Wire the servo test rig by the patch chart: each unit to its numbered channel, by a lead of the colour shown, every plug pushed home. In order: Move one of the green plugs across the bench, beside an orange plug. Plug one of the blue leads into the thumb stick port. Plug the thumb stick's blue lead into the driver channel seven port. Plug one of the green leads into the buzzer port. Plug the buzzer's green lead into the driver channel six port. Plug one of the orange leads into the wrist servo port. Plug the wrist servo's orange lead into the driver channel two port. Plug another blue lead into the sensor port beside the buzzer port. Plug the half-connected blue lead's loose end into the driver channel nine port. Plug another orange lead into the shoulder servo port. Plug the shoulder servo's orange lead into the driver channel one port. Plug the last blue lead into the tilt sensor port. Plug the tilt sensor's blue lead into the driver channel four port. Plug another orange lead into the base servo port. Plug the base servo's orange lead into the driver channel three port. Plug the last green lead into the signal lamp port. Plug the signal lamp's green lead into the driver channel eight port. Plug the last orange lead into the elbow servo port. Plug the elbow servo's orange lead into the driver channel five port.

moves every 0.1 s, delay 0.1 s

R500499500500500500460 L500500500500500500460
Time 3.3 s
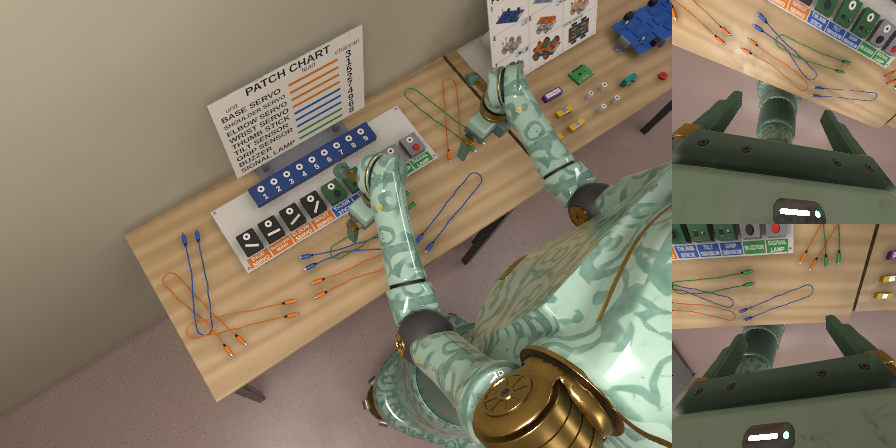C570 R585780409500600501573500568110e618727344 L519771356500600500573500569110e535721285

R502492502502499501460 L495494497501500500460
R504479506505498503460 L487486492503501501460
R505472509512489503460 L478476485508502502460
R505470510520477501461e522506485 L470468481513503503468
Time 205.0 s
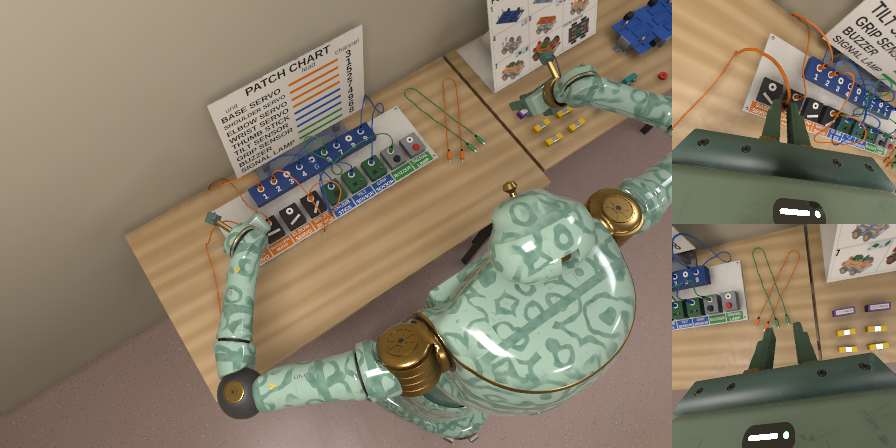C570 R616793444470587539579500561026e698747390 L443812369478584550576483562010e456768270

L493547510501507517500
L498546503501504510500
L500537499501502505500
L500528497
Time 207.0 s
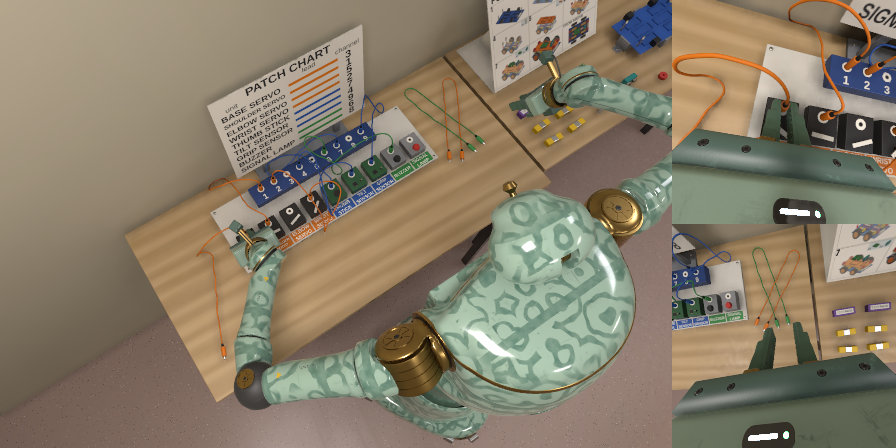C570 R616793444470587539579500561026e698747390 L441840373464574556584500554011e461781272

L500512499
L500511499
hold
hold
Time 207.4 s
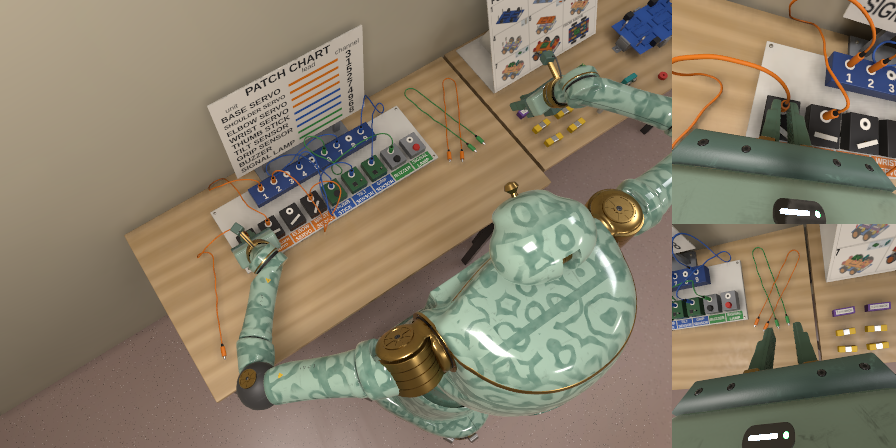C570 R617793444470587539579500561026e698747390 L441842373463574557584500554011e462782272

hold
L500503499
L500500499
L500499499
hold
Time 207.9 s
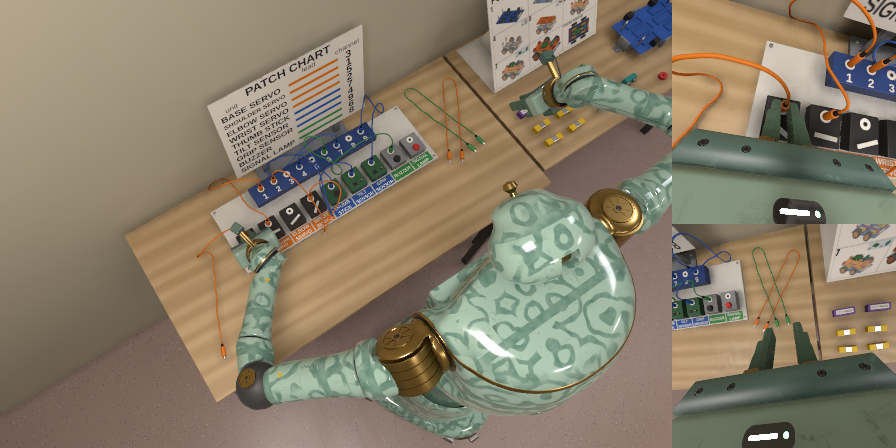C570 R616794444470587539579500561026e698747390 L441842373464574556584500554011e461782273

hold
L500499499500500500515
hold
hold
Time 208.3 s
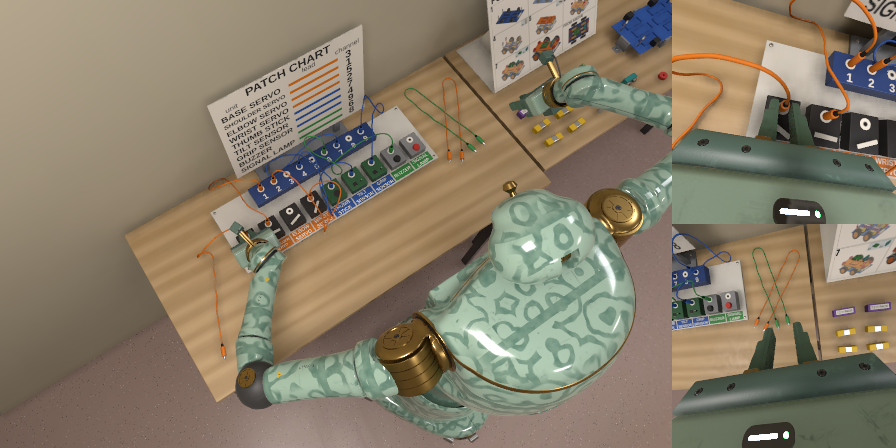C570 R616793444470587539579500561026e698747390 L441842373464575556584500554026e461782273

hold
L502494496
L505485489
L505477477496500499500
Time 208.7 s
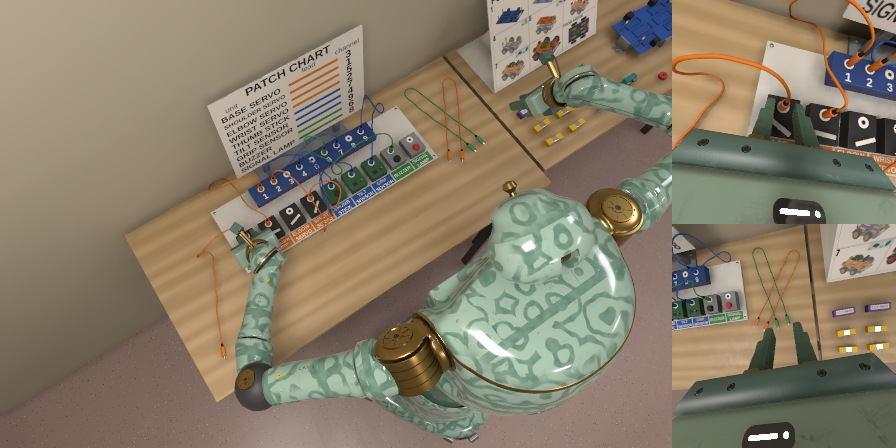C570 R616793444470587539579500561026e698747390 L441839371464575556584500554026e461780270

L504472464489500498500
L500474455481501497500
L495481450473503495500
L491489449468505493500
